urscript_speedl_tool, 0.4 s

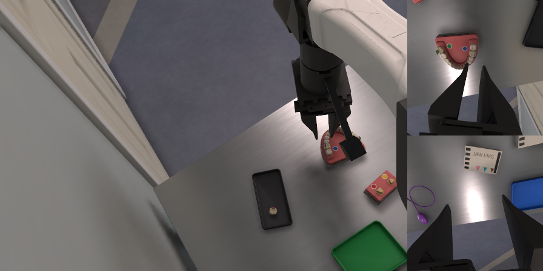R 539 542 551, 0 100 0, -87 0 -49, 75. L 55 605 316, -1 100 1, -100 -1 -3, 20. Camera 669, -20 86 47, 97 23 0

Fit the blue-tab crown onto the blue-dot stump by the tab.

speedl(in_tool([0.000, 0.000, 0.000, 0.00, 0.00, 0.00]), a=5) # right
rq_move(0) # right
speedl(in_tool([-0.007, 0.003, -0.111, -0.01, -0.04, 0.00]), a=5) # left
rq_move(187) # left
